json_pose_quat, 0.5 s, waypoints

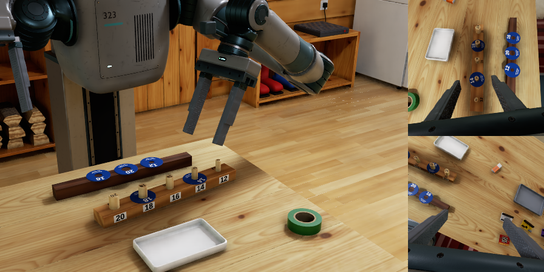R 398 -452 204, 43 -6 -90, 19 -97 15, 128. L 556 -92 118, 7 -48 -87, -99 -14 0, 72. Camera 1314 -697 534, -72 57 -40, 62 78 1
{"right": {"position": [0.398, -0.452, 0.204], "rotation": [0.055, 0.969, 0.110, 0.215], "gripper": 0.128}, "left": {"position": [0.556, -0.092, 0.118], "rotation": [0.163, 0.731, -0.634, 0.191], "gripper": 0.072}}

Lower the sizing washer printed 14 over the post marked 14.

{"right": {"position": [0.398, -0.452, 0.203], "rotation": [0.055, 0.969, 0.110, 0.216]}, "left": {"position": [0.553, -0.071, 0.152], "rotation": [0.163, 0.731, -0.635, 0.190]}}
